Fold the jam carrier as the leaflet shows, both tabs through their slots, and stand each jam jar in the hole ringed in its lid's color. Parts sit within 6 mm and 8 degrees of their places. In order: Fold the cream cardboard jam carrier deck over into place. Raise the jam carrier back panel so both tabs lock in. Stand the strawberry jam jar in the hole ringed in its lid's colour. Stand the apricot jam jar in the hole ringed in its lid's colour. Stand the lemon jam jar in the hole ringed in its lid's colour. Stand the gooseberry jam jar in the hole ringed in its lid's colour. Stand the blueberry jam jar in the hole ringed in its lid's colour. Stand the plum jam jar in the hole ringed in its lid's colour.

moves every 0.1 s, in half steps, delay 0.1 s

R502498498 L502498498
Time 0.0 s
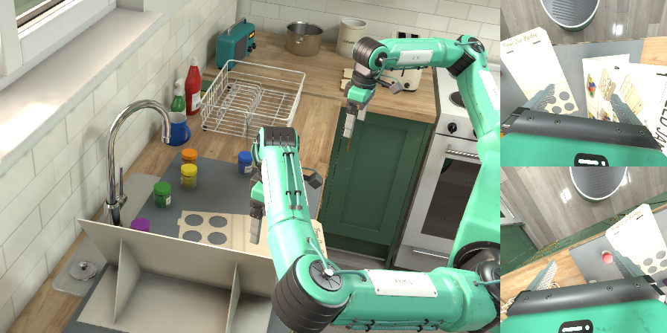C533 R589692602501600500455501411110e670649646 L526706503501600500454500411110e537663412

R502494498 L502494498
R502484498e496486499 L502484498e499488504
R502470498e496472499 L502472498e497472503
R502458498e496460501 L502458498e497460503
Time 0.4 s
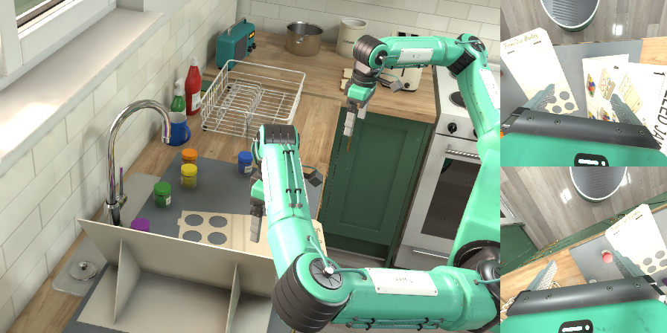C533 R589690602501600500455501411110e670648646 L526704503501600499454500411110e538662412

R504450499e496456499 L502448498e499454504
R502446498e496456499 L502446498e499454504
R502452498e494458499 L502452498e499458504
R500456498e496458499 L502456500e497460503
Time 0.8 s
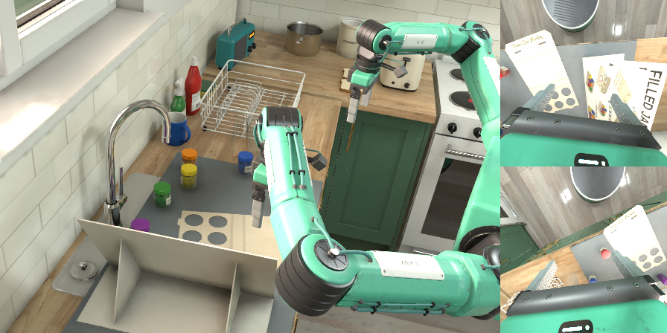C533 R589680602501600500455501411110e670639646 L527693503501600500454500411110e538652412

R500458498e496458499 L502458500e497460503
R502456498e496458499 L502456498e497460503
R504458499e496460501 L502458498e500460502
R502456498e496460499 L502456498e499458504
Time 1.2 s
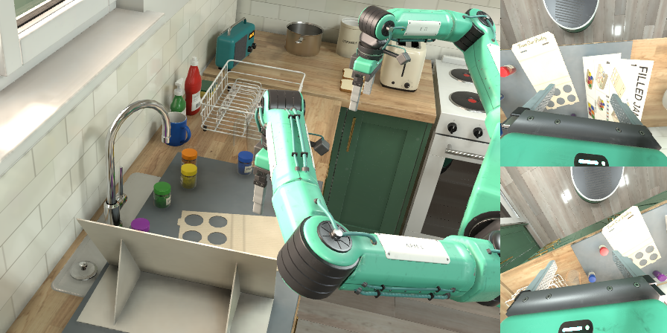C533 R589671602501600500455501411110e670630646 L526684503501600500454500411110e538643412

R502458498e496460499 L502458498e499460504
R502460498e496460499 L502460498e497462503
R502460498e496460501 L502460498e497462503
R502460500e496460501 L502460498e497460503
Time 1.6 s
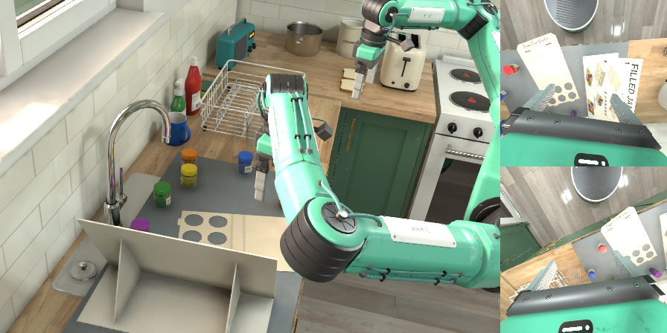C533 R589662602501600500455501411110e670621646 L526676503501600500454500411110e538635412

R502468498e496462501 L502466498e498462502
R502482498e496476501 L502482498e498476502
hold
hold
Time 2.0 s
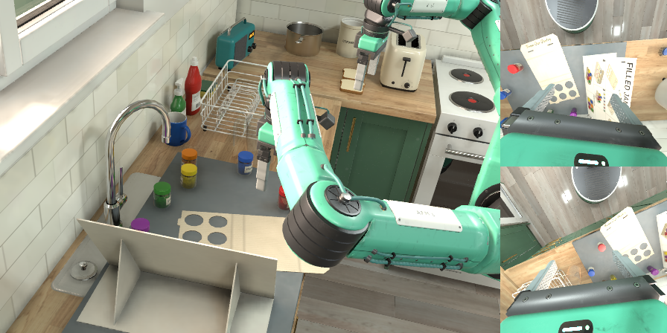C533 R589657602501600500455501411110e670614646 L527671503501600500454500411110e537627412

hold
hold
hold
B500498503
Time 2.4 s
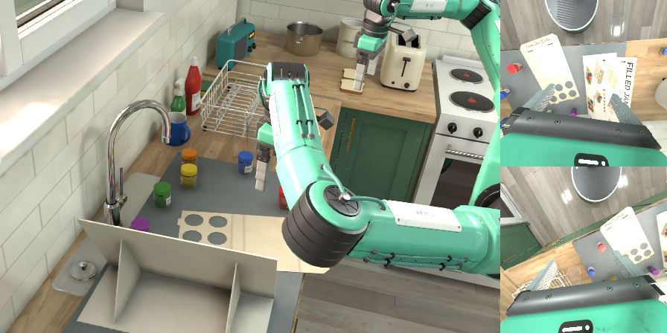C533 R589657602501600500455501411110e670614646 L526671503501600500454500411110e538627411

B502491511
B504482524
B506472537
B507464549
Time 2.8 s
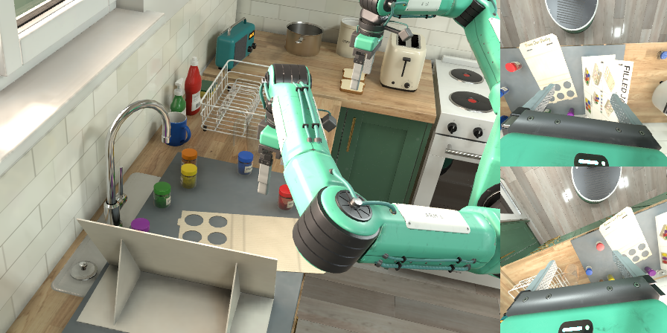C533 R585657602501600501459501409110e666614650 L527671500501600500459500409110e541627411

B510456558
B511451566
B513446573
B514444577
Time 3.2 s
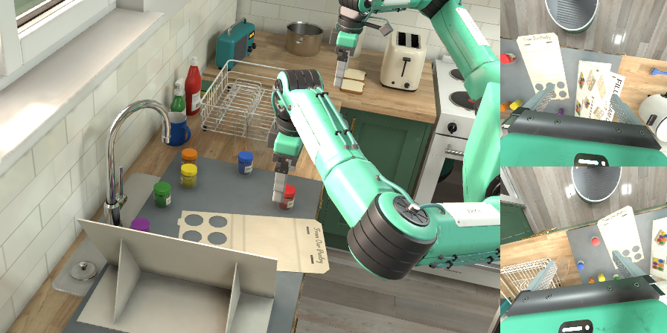C533 R571657605501600501476501403110e644614664 L533671494501600500476500403110e561627408

B514443578
B514443577
B514444575
B512449569
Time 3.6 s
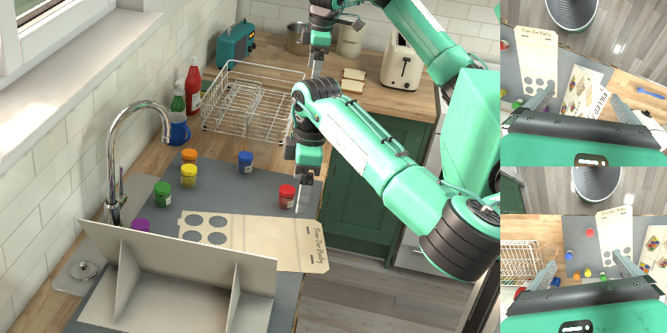C533 R550657603501600501502501400110e602614680 L541671487501600500501500400110e594627411

B511454563
B509460554
B507468543
B504477531
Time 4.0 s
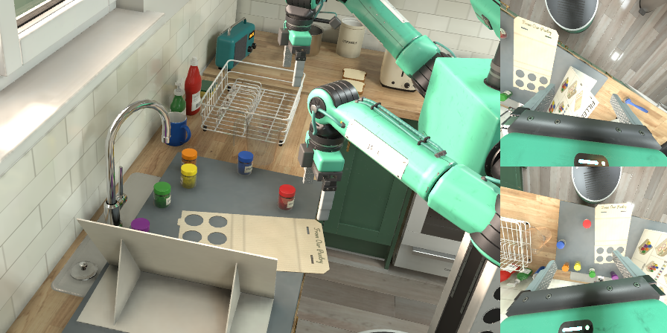C533 R539657600501600501516501401110e581614683 L547671484501600500516500401110e609627415

B503487518
hold
hold
hold
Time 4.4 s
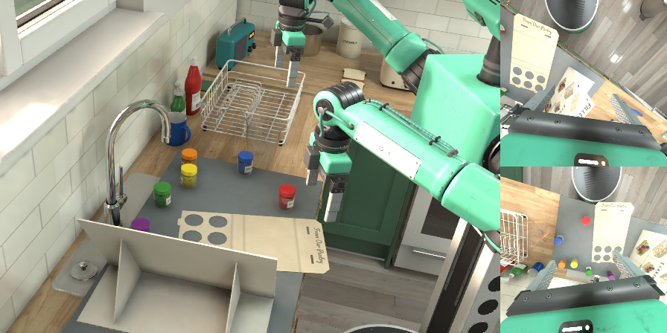C533 R535657598501600501521501402110e571614684 L549671483501600500521500402110e616627418

hold
hold
R492516498 L502512517499502504500
R482536488500502500493 L502530529498502508493
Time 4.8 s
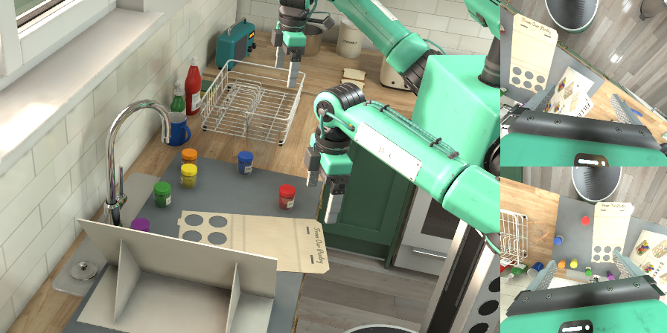C533 R535658598501600501521501402110e571614683 L549672483500600500520500402110e615627418

R468558477500504500500 L502552546499504514500
R457574470500506500495e464520470 L502566558498504518495
R452584467500506502500e461522465 L504574566498504520500
R452586467500506502495e461526463 L503574570498506520495
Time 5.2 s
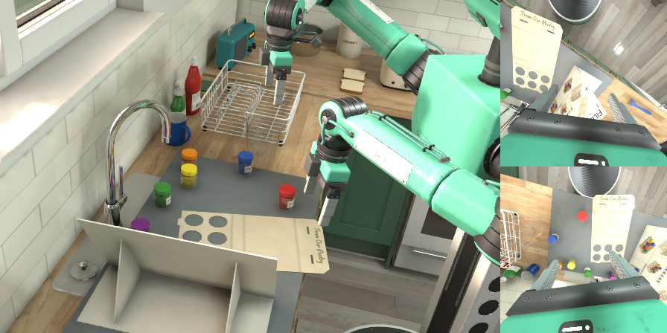C533 R528671593501600501518501402098e566617679 L549683493490600499518500402098e612630419

R454588467500506502500e458532458 L505574573500506520500
R453586469500506502495e460534459 L503574570500506520495
R452586467498506502500e460534457 L504574568498506520500
R452588467498506500496e459540452 L503576570498506520495
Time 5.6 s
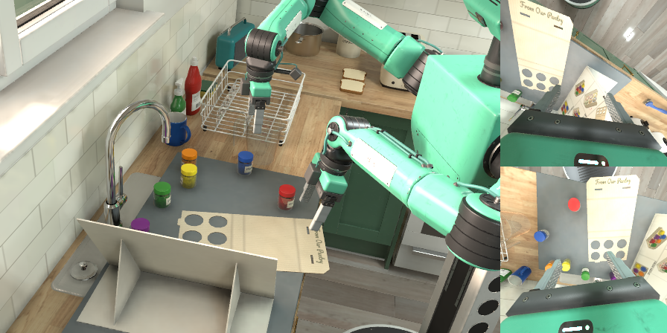C533 R517690586500600501514501401088e558623671 L550699508476597498514501401088e603634424

R452586467500506500500e462540451 L503574570500506520500
R452586467500504502495e464542449 L505574571500506520494
R452584467500504502500e466544448 L506572569498504520500
R452586467500506502495e467548444 L505574571498506520495
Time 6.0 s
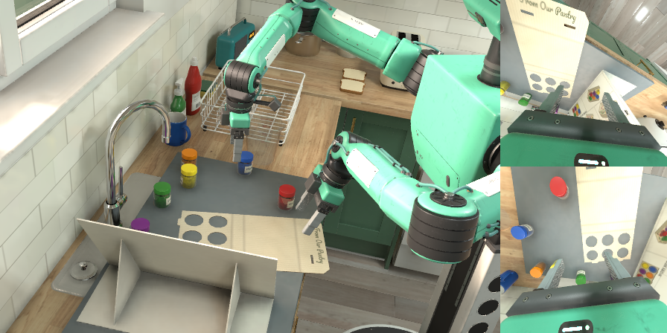C533 R507709579501600501510501401079e550631661 L550716522462592498509502400077e591641434

R450586467500506502500e470552442 L503574570498506520500
R452586467500506502495e472556441 L503574570500506520495
R452586467500506502500e475558437 L505572571500506520500
R452586467498506502495e478560434 L506572569498506520495
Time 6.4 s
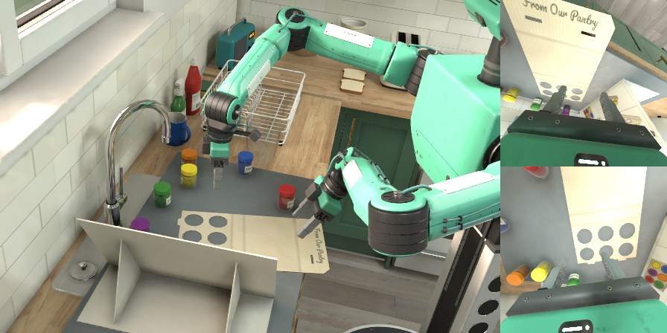C533 R495730571501600501505501400069e542644647 L551734539447585499505501400067e576656453

R452584467498506502500 L504570566498504520500
R453580469500506502500 L504568564498504520500
R465562474 L505554552499504516500e483552562
R476544480500502502500 L505538536500504510500e490532545
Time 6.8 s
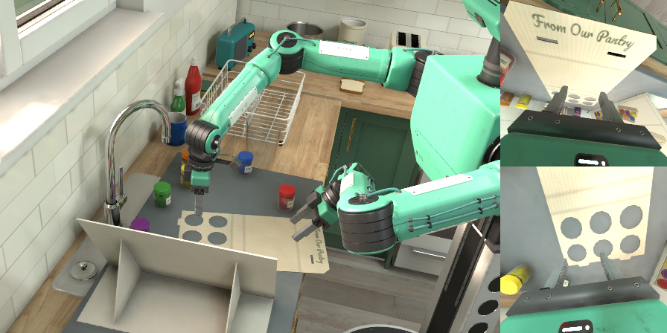C533 R486746566501600500501500400064e539654636 L551747552437578499502500400062e571668466

R488520489 L504516517501502506500
R499504496500500502497 L503504505500502502497
R502496498500500502497 L502498500500500500497
hold
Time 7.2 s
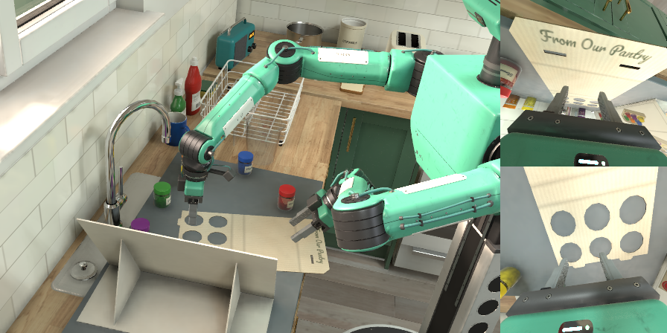C533 R484750564500600500501500400061e539659631 L551750555434575500500500400059e570672472

hold
hold
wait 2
R504494499 L505498497
R505494497
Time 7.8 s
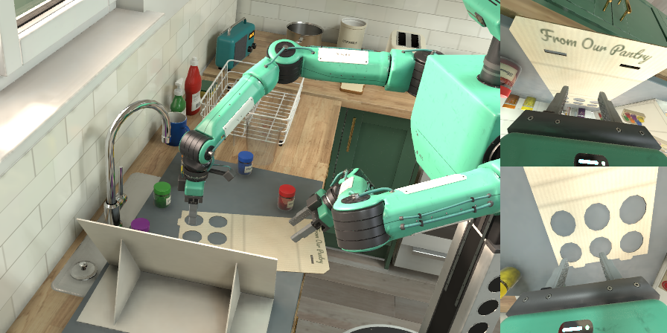C533 R484750564500600500501500400061e539659631 L551750555434576499501500400059e570672472

hold
hold
hold
R502516498 L502512498
R503536497 L500526498
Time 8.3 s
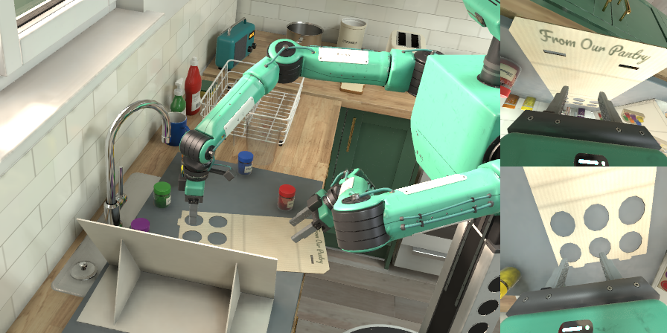C533 R484750563500600500501500400061e539658631 L551750555434576499501500400059e570672472

R503546495 L500534498
R503542497 L500530498
R503532497 L502524498e502510502
R502524498 L502518498
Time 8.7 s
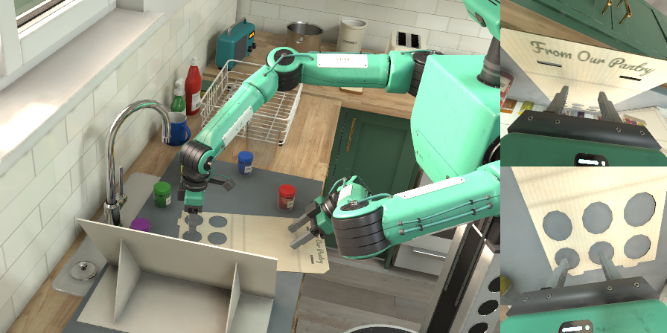C533 R484758563500600500501500400061e539664629 L551757555434576499501500400059e571677472

R502512500 L502510500
hold
hold
R502504500498500500484
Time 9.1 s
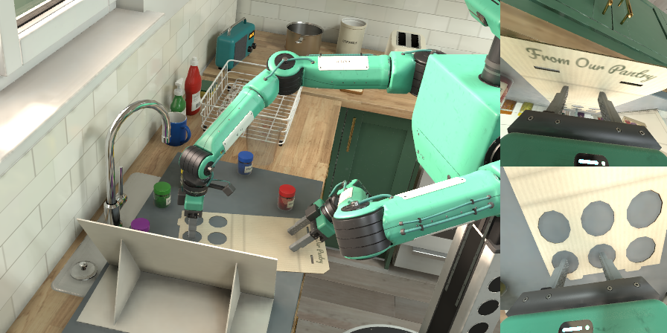C533 R484761562500600500501500400061e539666627 L551758555434575499501500400059e571678473

R502500500498500500460 L502512500
R502500500498500500460
R502500498498500500476
hold
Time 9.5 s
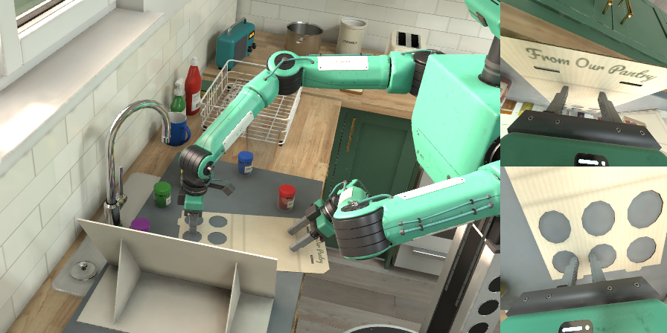C533 R484761563500600500501500400022e539666627 L551758555433575499501500400059e571678473

R502498498500500502500
R502486498499500506500
R502472498499500514500
R504454499500500520500 L502510498
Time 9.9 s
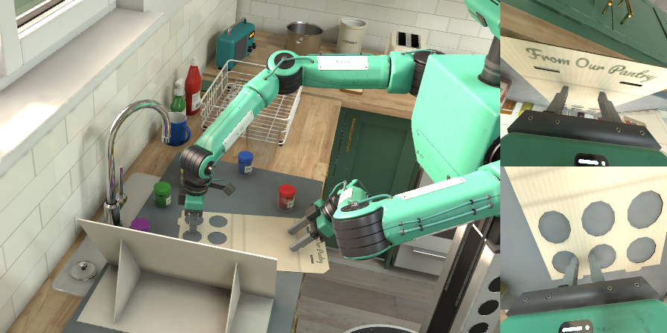C533 R484760563498600500501500400021e539665628 L551758555433575499501500400059e571678473

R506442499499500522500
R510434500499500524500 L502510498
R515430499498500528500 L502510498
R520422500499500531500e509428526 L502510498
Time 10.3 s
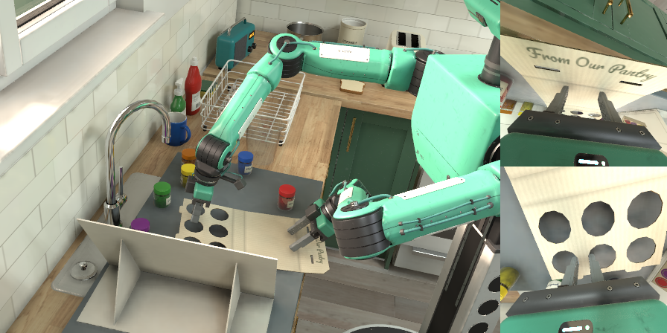C533 R485750563480598500501500400021e539654635 L551758555433575499501500400059e571678473

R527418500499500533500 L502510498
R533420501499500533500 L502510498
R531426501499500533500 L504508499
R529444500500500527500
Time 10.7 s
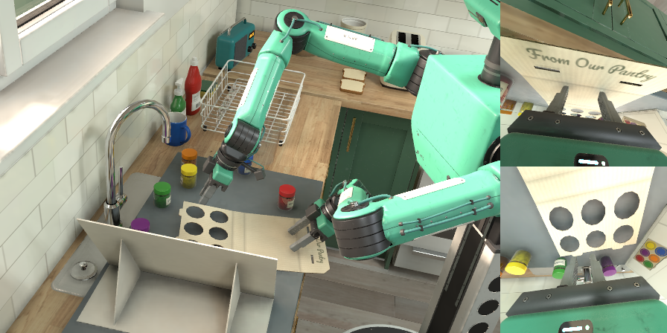C533 R491731563454589499501499400010e542636642 L551758555434575499501500400059e571678473

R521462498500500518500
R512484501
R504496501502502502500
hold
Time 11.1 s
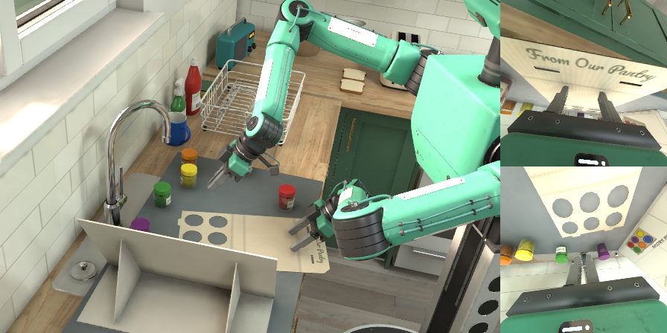C533 R494724563444583499502499400010e543633643 L551758555434575499501500400059e571678472

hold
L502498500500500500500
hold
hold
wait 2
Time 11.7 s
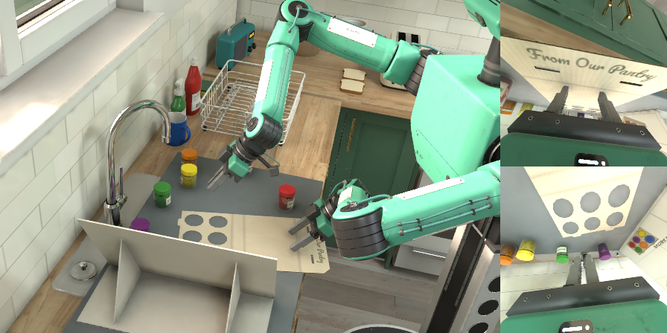C533 R494725563444583500501500400010e543633643 L551758555434575499501500400059e571678473

R502500498500500500540 L502500498
R496514499500500492540 L501506496
R490534498500500480540 L499514496
R482552498501500469529
R476564497500498463500 L499514496
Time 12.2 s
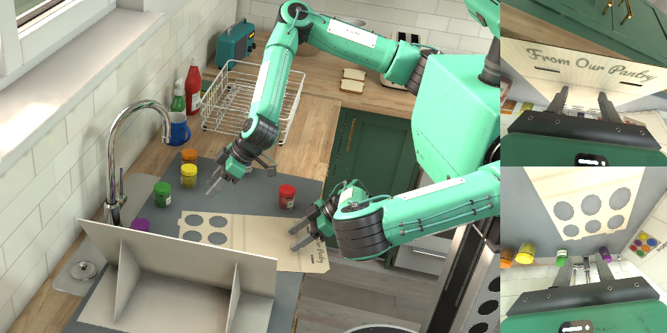C533 R493728563450586500501500400051e543635642 L551758555433575500501500400059e571678472

R474570496498498461500
R476568499501500459500
R476568499501500459500
R478566497500500461500
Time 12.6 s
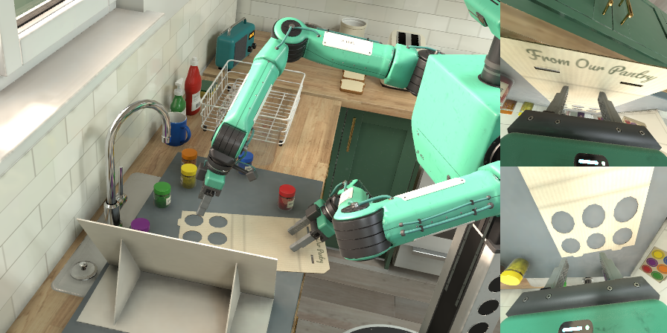C533 R487744562480598500501500400062e539651635 L551758555433575500501500400059e571678472

R484564499498498471500
R490556498500498482500
R496546499500500492500
R500536498
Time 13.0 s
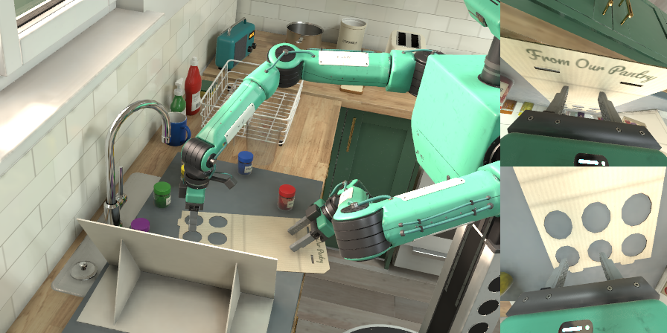C533 R484756562499600500502500400062e539662628 L551758555433575500501500400059e571678472

R500520502
R500506500
hold
hold
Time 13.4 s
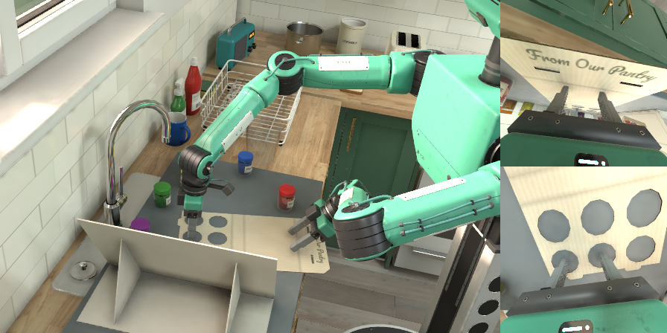C533 R484761562500600500501500400062e539666626 L551758555433574500501500400059e571678472

R500504500500500500483
hold
hold
R500504498
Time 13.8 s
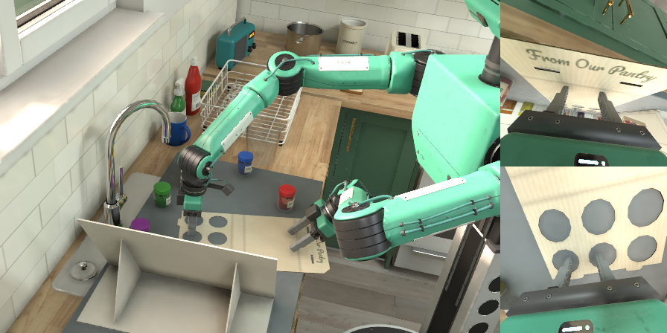C533 R484761562500600501501501400045e539666626 L551758555433574500501500400059e571678472

R500504498498500502464
hold
hold
hold
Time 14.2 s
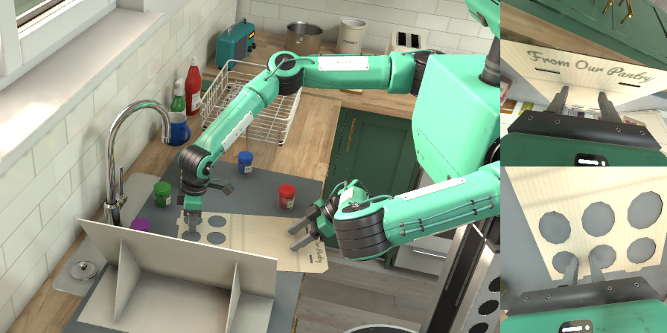C533 R484761563500600500501500400022e539666626 L551758555433574500501500400059e571678472

hold
hold
R503490497499500506500
R503474497499500514500
R505454497500500520500
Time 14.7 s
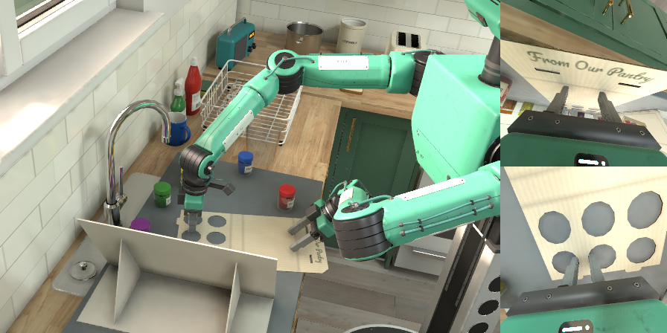C533 R483760562497600500501500400021e539665627 L551758555433574500501500400059e571678472

R507440497499500524500e498440526 L499512496
R511434498498500526500e502434527
R517430498500500529500e505434526 L501512496
R523424499499500531500e509430526 L501510496
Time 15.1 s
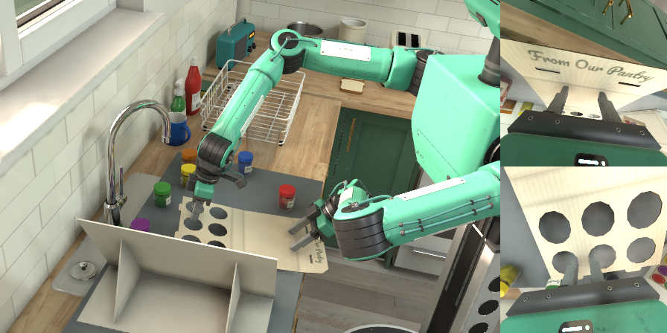C533 R484748562477597500501500400021e539652633 L551758555433574499501500400059e571678472

R529418498499500533500
R533420499499500533500 L501510496
R535426499499500531500 L501510496
R531442499499500524500 L501510496
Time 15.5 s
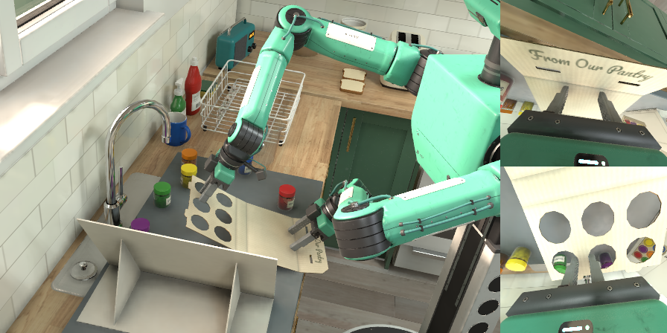C533 R490731562452588499502500400021e542637639 L551757555433575500501500400059e571678472

R527460500500502520500
R520478500500502520500
R516492499501502525500
R514504501502502529500 L499514496
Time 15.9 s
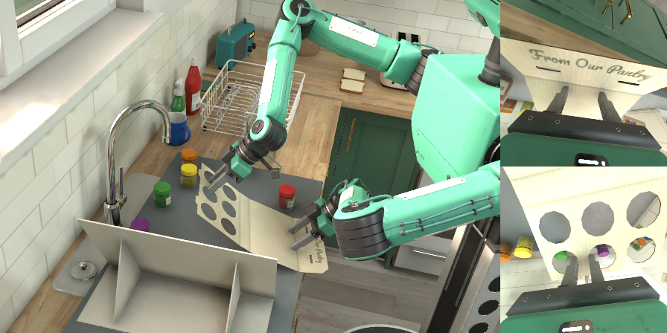C533 R494724562437577499502500400021e543631641 L551757555433575500501500400059e571678472

R516512501501502531500 L499516496
R516524501500502529500 L499516496
R515534499500500527500 L499516496
R515534499500500520500 L499516496
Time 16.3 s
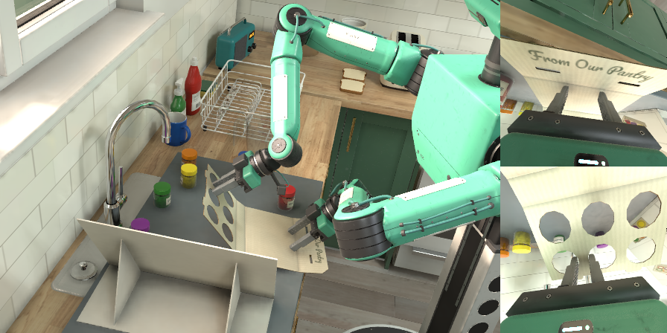C533 R497727562420560499502500400021e542636638 L551758555433574500501500400059e571678472

R510528500499500512500 L499516496
R500520500500500500500
R490518500501502488500
R480522500500502473500
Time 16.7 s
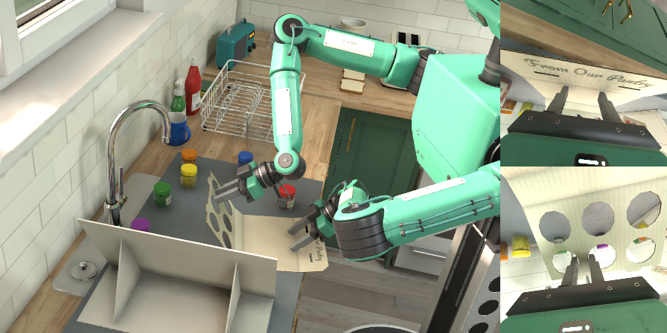C533 R497732562417556499502500400021e540642635 L551758555433574500501500400059e571678472

R474530498499500465500e502506519
R474534498500500461500e500522518
R476534499500500463500e499524514
R482528498501500469500e498514500
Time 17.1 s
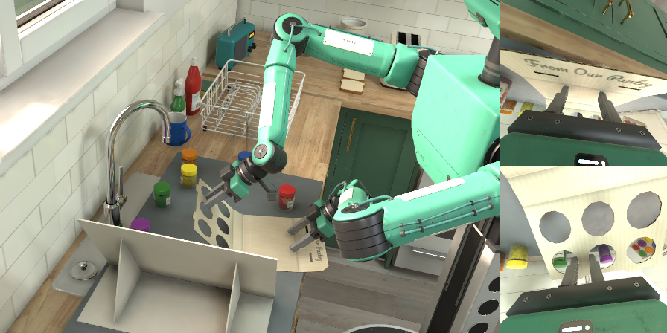C533 R491738562434575499501500400021e541643638 L551758555433575500501500400059e571678472

R490522498498500479514e497512493
R497512497
hold
R500498500500500500500
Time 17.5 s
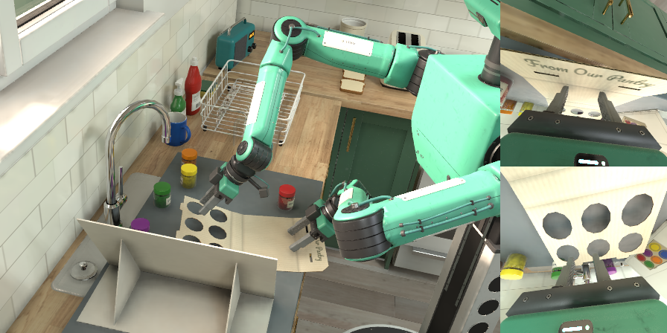C533 R489742562444583499502500400035e540645638 L551758555433574500501500400059e571678472

R498498500500500498505
R491494496500500490500
R484492488500500482509
R473488484500500471500
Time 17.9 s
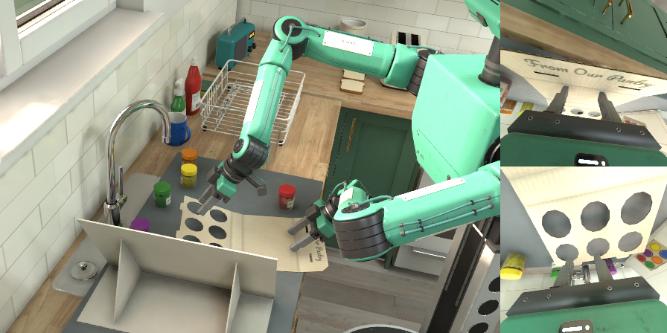C533 R488741562448586499501500400049e540644638 L551758555433574500501500400059e571678472

R465486480502500462507
R462488477501500457500
R464494476499500457504
R464502478499500457500
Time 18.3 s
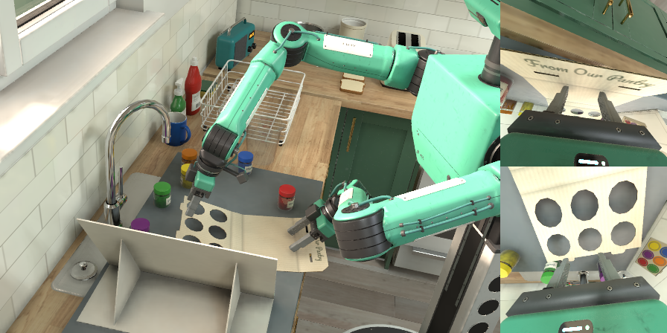C533 R479739557477597500501500400060e539649629 L551758555433574500501500400059e571678472

R466506478501500459500
R471508481499498465500
R481506486499498475500
R489504494501500488500
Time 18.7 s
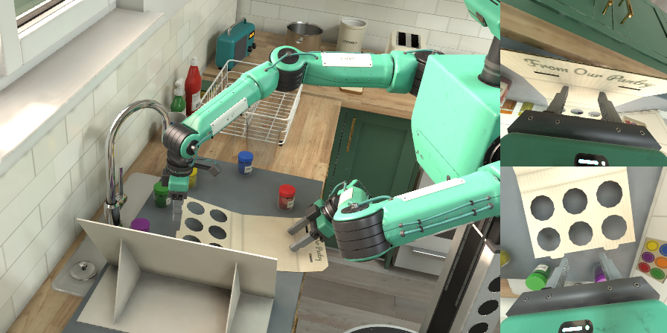C533 R473741553504600500502500400060e539660613 L551758555433575500501500400059e571678472

hold
hold
hold
R502498500500500500500
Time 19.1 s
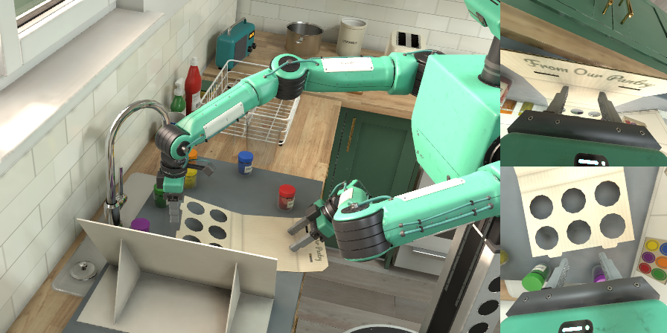C533 R472741553505600500501500400060e539661611 L551758555433574500501500400059e571678472

hold
R500508500
R500522500
R500538502
R498548502
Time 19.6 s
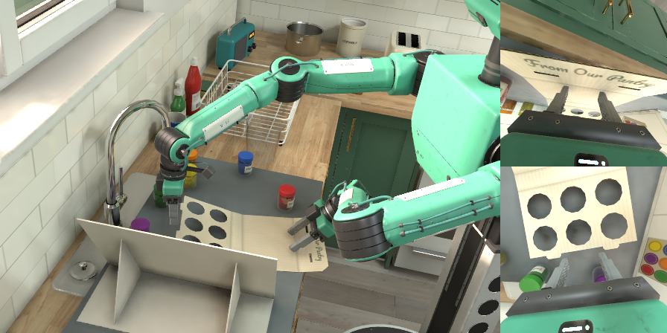C533 R472744553505600500501500400060e540663610 L551758555433574500501500400059e571678472

R498552502
R500550500
R504544501
R506536501
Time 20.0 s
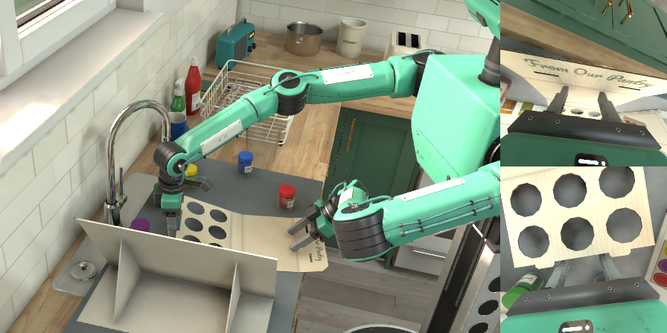C533 R472756553505600500502500400060e541672605 L551758555433574500501500400059e571678472

R508516502500502500500
R510492500501502496500
R514468501500500492500
R523450499499500487500
